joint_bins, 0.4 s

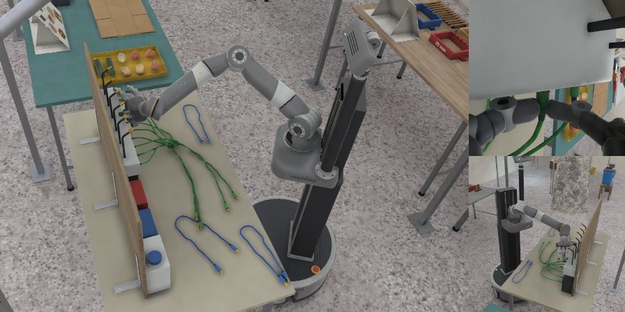R joints 24 58 58 86 93 -83 -38, 846 -5 1011, 64 -49 -59, 32 -52 79, 6, tips 0 -20 159, 30 95 176, 0 9 162, -30 96 176. Torso joints 742. Base. Camera 230 1498 2454, 5 -68 -73, -98 -17 9

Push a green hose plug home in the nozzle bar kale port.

131 125 128 134 128 129 130 12 128 110 139 128 128 128 128 153 148 128 128 128 128 128 128 128
